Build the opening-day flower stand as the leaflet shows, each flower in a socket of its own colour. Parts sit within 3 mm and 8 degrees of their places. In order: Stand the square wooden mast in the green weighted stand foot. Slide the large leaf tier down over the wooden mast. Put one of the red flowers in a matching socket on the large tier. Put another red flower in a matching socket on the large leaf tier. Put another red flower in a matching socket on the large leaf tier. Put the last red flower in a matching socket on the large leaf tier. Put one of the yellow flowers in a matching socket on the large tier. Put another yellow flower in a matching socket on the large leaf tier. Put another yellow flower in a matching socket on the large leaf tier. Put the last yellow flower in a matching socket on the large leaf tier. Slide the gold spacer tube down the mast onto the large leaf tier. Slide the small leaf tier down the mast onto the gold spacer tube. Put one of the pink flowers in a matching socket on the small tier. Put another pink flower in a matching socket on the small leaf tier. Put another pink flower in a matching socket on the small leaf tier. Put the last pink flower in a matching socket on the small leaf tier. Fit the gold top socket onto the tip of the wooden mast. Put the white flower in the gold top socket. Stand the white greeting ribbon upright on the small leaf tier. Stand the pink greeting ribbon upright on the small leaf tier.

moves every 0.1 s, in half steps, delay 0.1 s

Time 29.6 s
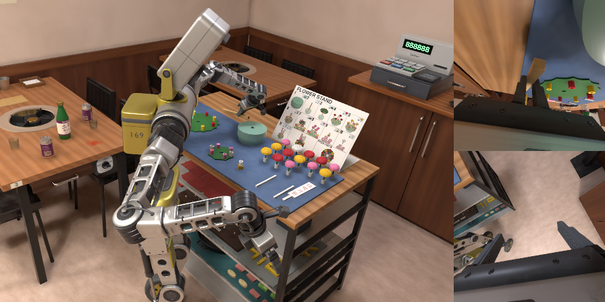C530 R540693456538591519546500411110e452666453 L535727751462583541427500432013e496653704

L523446454474498473500
L521446454472498474500
L519448455472500475500
L519450457474500475500
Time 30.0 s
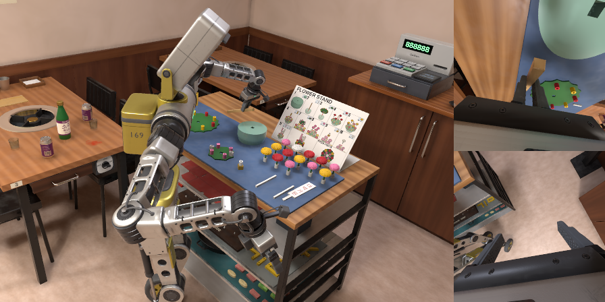C530 R540693456538591519546500411110e452666453 L540715741479595523428501431013e485649708

L520450459474498473500
L518450459472498474500
L514450462472498474500
L514452462474498473500
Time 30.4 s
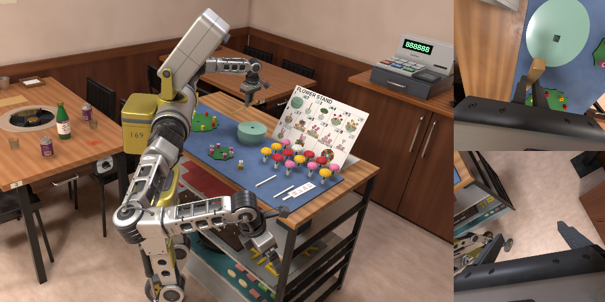C530 R540693456538591519546500411110e452666453 L544704732498600504428501430013e476649710

L512454462474498475500
L512456462474500475500
L513458464472500474500
L511458467472498474500
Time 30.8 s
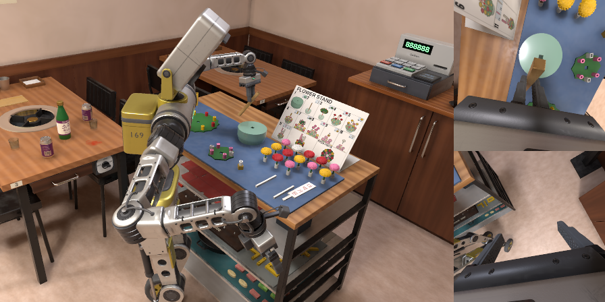C530 R540693456538591519546500411110e452666453 L546694724517597485429502429013e470650710

L509460467474498473500
L509462467474500473500e473516498
L509466467474500473500e475518497
L507468468472498475500e475516497
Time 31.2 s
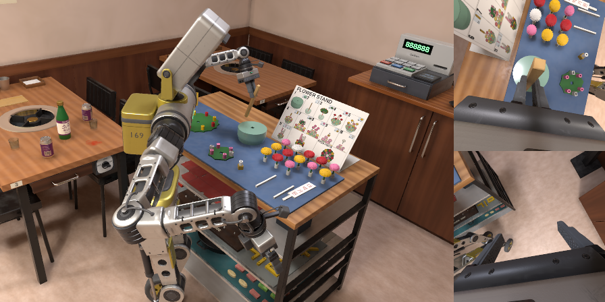C530 R540693456538591519546500411110e452667453 L548686717536587466430501429013e464652710

L506478472474498477500e477516497
L505496476479500480500
L504522483486500485500
L502544489492500492500
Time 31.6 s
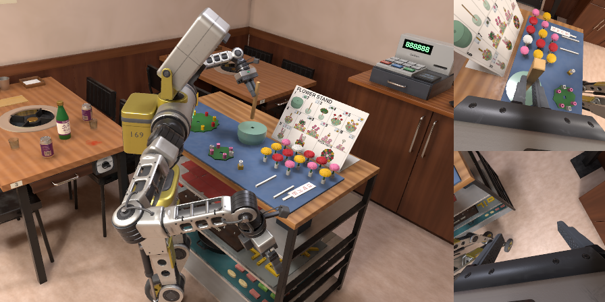C530 R540693456538591519546500411110e452666453 L550683711549574453431500428013e458656709

L501542496495500497500
L500530500
L498514500
L498506500
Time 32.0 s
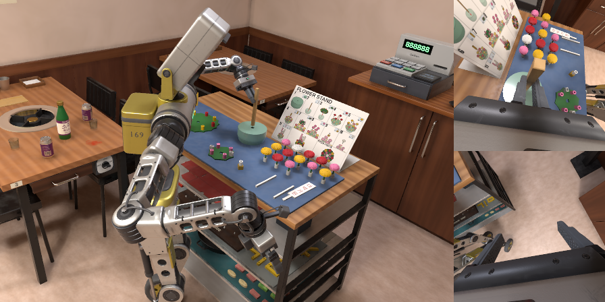C530 R540693456538591519546500411110e452666453 L550691710551571451431500428013e456657709

L500500500
hold
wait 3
L500502498500500498500
L500504498
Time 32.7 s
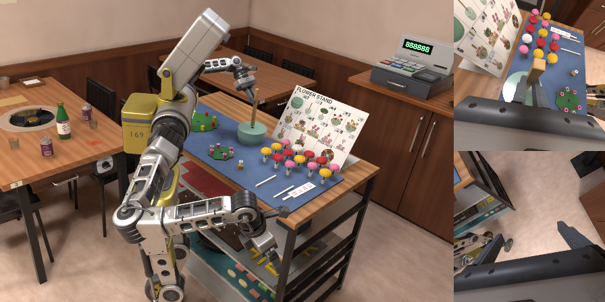C530 R540693456538591519546500411110e452666453 L550691710551571451431500428013e456657709

L500506498
L502504500500500498500
L500506500
L500508500
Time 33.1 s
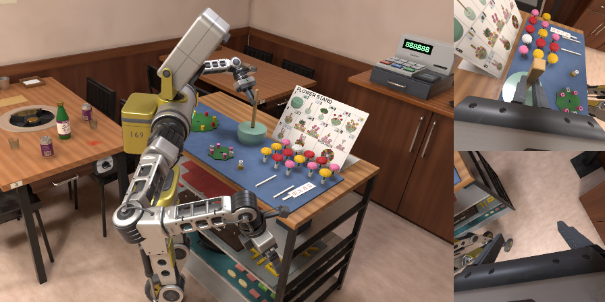C530 R540693456538591519546500411110e452666453 L550692710552570451431501428013e455657709

L500512500
L500514500
L500516500
L500520500
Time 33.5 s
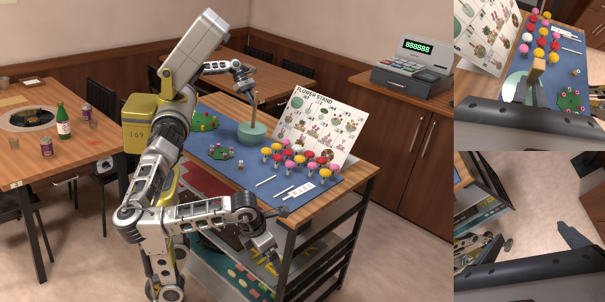C530 R540693456538591519546500411110e452666453 L550695710552570451431500428013e455657709

L500530500
L500540500
L500534500
L500522500
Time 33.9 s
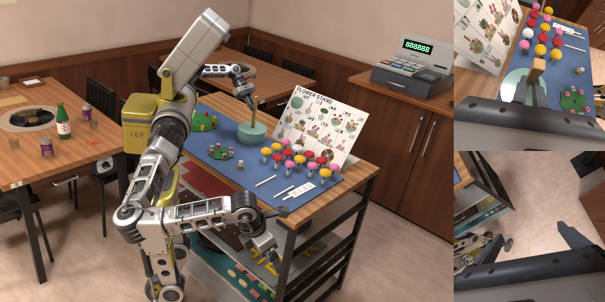C530 R540693456538591519546500411110e452666453 L550701710552570451431500428013e455657709

L500510500
hold
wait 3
L500502500500500500510
L500502500500500500509
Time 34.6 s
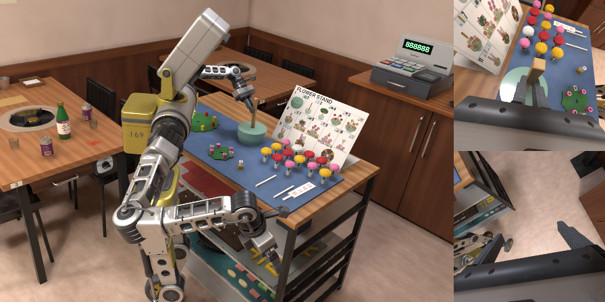C530 R540693456538591519546500411110e452666453 L550703710552570451431501428013e456657709

hold
hold
L498494502
L493490506
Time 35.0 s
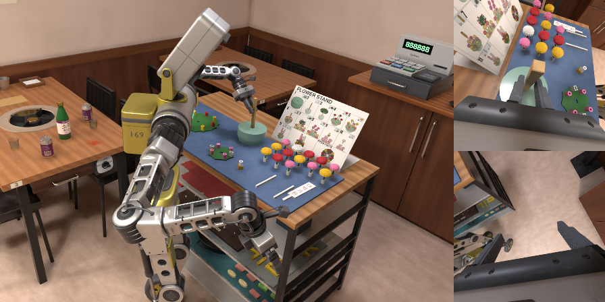C530 R540693456538591519546500411110e452666453 L550703710552570451431500428022e456657709

L483484516502500502500
L471476527503500503500
L459486538506500507500
L447512549513502513500e487506497
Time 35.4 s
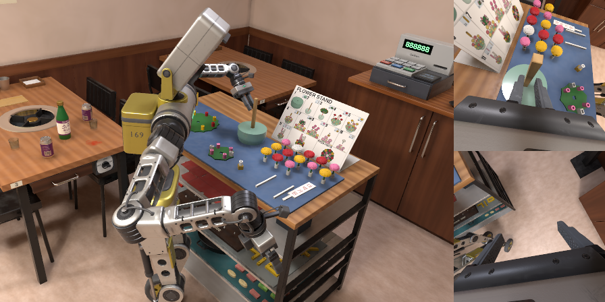C530 R540693456538591519546500411110e452666453 L547700713551571452431501428022e454658708

L437536559520504518518
L431544567523506521500
L427548569524506523500
L425548570526506525500
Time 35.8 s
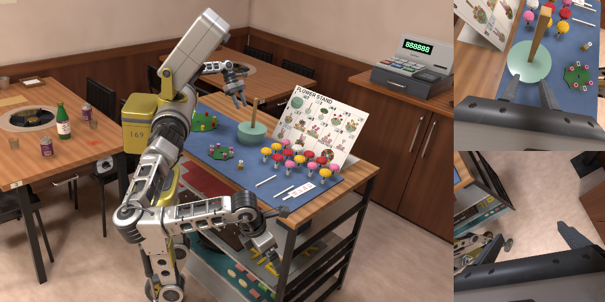C530 R540693456538591519546500411110e452666453 L534705725541582460429501430040e451658708

L426548572526506525500
L426546572526506525500
L426546572526506525500
L426546572526504523500
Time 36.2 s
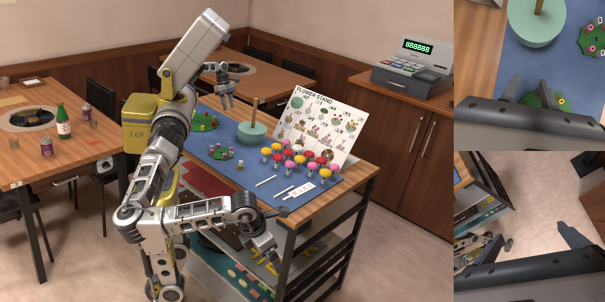C530 R540693456538591519546500411110e452666453 L518715741524594475426501433040e450656708

L434544564523504521500
L446542551518504518500e504502499
L465536534513502512500
L484528518507500505500
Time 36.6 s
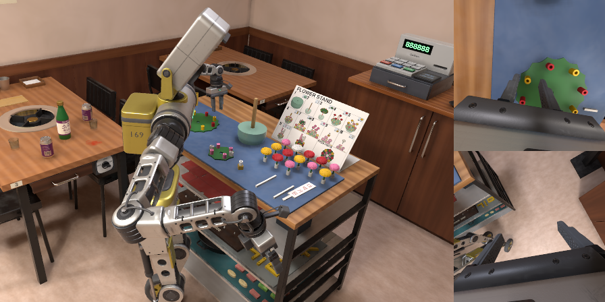C530 R540693456538591519546500411110e452666453 L504725754508599490423500436040e451655708

L495518505
hold
hold
hold
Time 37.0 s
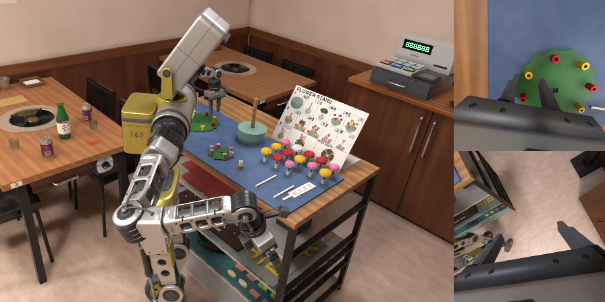C530 R540693456538591519546500411110e452666453 L502729756506600493423500436040e452655708

hold
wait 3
L500512500
L502524500500502502500
L502540500
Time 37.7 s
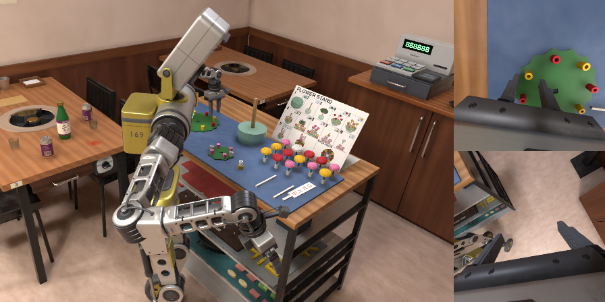C530 R540693456538591519546500411110e452666453 L502731756506600493423500436040e452655708

L502548500
L500542500
L500528502
hold
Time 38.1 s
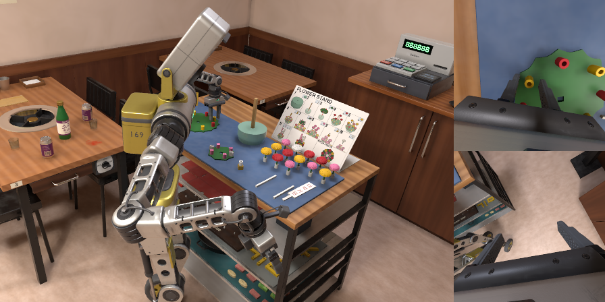C530 R540693456538591519546500411110e452666453 L502740756505600493423500437040e457656709

hold
hold
L498502498500500500470
hold
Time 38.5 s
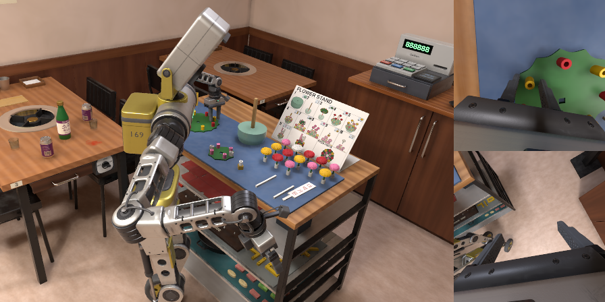C530 R540693456538591519546500411110e452666453 L502740756505600494423500437040e457656709

L500500500
hold
L500494500500500500492
L500486500500500500492
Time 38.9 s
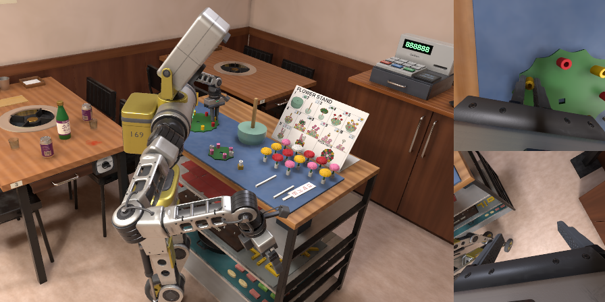C530 R540693456538591519546500411110e452666453 L502740756505600494423500437016e457656709

L500468500
L502446498
L503426497
L509408494
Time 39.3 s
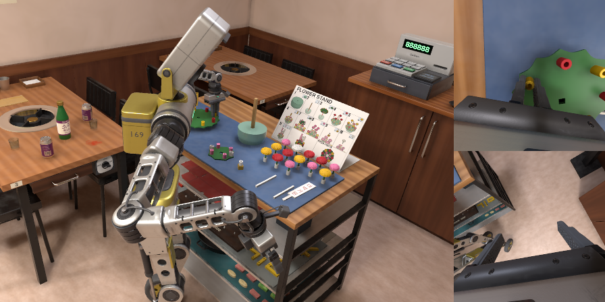C530 R540693456538591519546500411110e452666453 L502732756506600494423500437016e454655709

L516400488498502500500
L523398483e496496501
L532402479498504502500
L541406474500506500500
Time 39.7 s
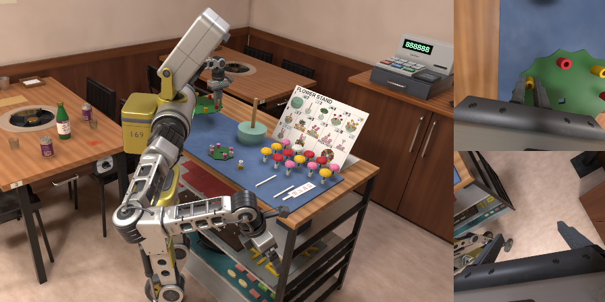C530 R540693456538591519546500411110e452666453 L506711753506600493422500437016e450653708

L552412468500506500500
L559418462498506500500
L566426457498508502500
L572436453500508502500
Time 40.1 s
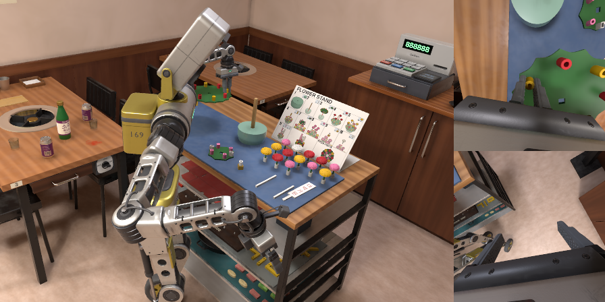C530 R540693456538591519546500411110e452666453 L517693746505600493419500441016e455651709

L577446450500508500500
L581452447500510500500
L582460447500510500500
L586466444498510500500
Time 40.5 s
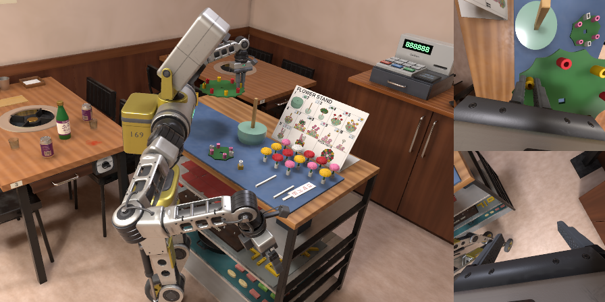C530 R540693456538591519546500411110e452666453 L534681736505600493415500447016e467648710

L586470444498510500500
L586472444500510502500
L588474444500510502500
L588474444500510500500e578472474
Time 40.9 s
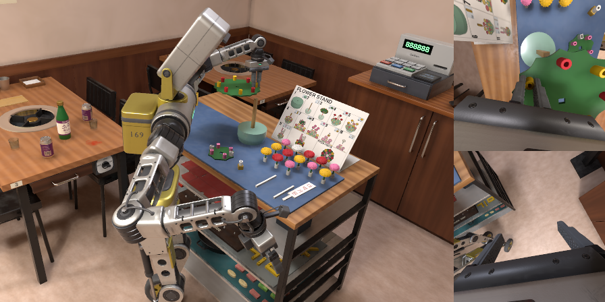C530 R540693456538591519546500411110e452666453 L552675724504600492412500453016e483645708

L582478447500510500500e576472471
L575486451500508500500
L559510460500508500500
L538534475
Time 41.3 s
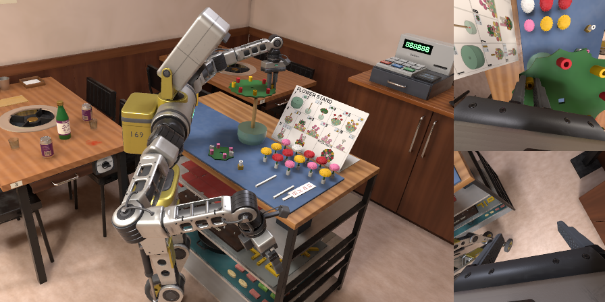C530 R540693456538591519546500411110e452666453 L569672713504600492409500459016e499641702

L518544490
L505536497
L502520498
hold
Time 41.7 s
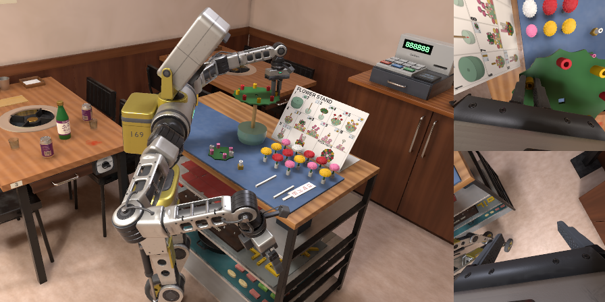C530 R540693457538591519546500411110e452666453 L573680711504600492408501460016e502643701

L498498500500500502500
hold
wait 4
L500502498501502504500
L500504498
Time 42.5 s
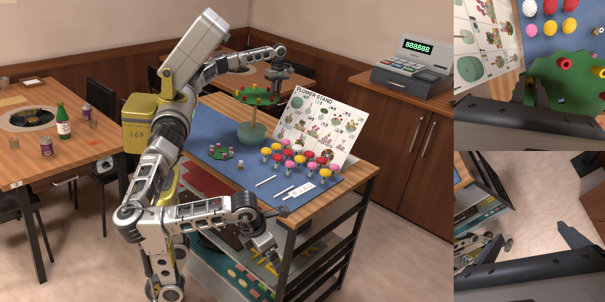C530 R540693456538591519546500411110e452666453 L573681711504600492408500460016e502643701

L500504498
L498504500
L498506500
L498508498
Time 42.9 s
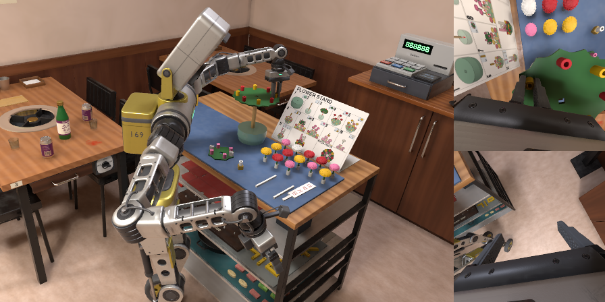C530 R540693456538591519546500411110e452666453 L573682711503600492408500461016e503643701

L500510498
L500510500
L498510500
L498512500
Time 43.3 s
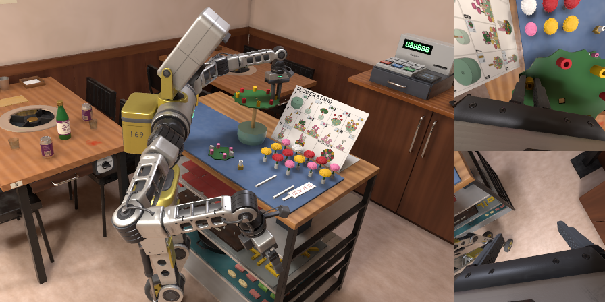C530 R540693456538591519546500411110e452666453 L573684710503600492408500461016e502644701

hold
hold
hold
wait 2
L500506498
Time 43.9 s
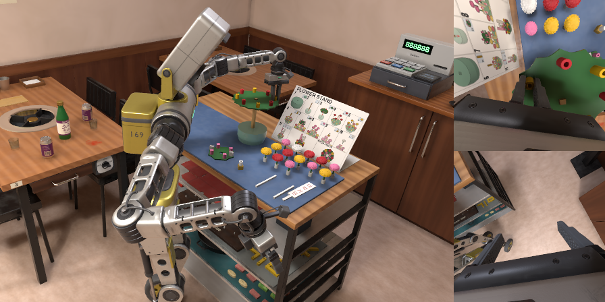C530 R540693456538591519546500411110e452666453 L573686711503600492408500461016e502645702

L500516498
L498532500
L498544500
L498560500
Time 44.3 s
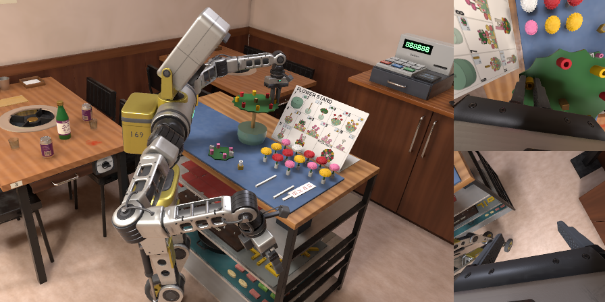C530 R540693456538591519546500411110e452666453 L573691711503600492408500461016e501646702

L498570500
L498574500501500504500
L498574498
L500572498e499514496
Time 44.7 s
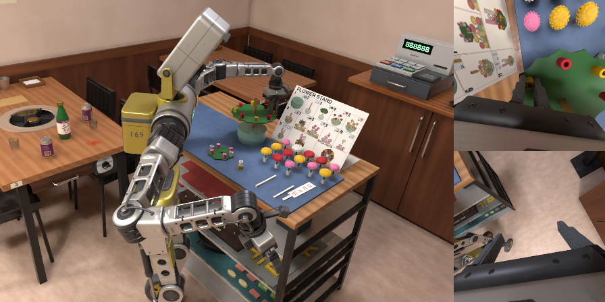C530 R540693456538591519546500411110e452666453 L573706711502600493408499461016e500650702

L500568500e503510495
L500556500
L500542500
L498528498
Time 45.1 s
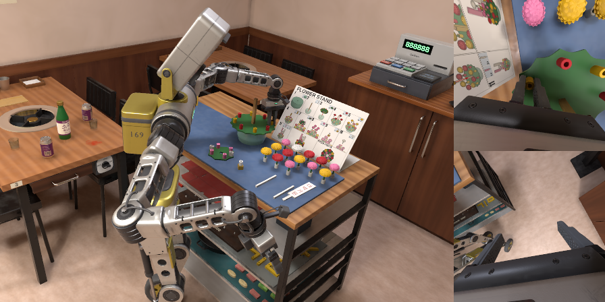C530 R540693456538591519546500411110e452666453 L573720710502600493408499461016e502654702

L498516500
L498506500
hold
hold
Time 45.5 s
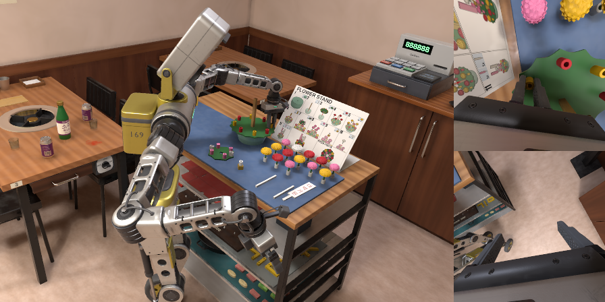C530 R540693456538591519546500411110e452666453 L573723710502600493408499461016e502655701

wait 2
L500502500500500500510
hold
L500502500500500500500
hold
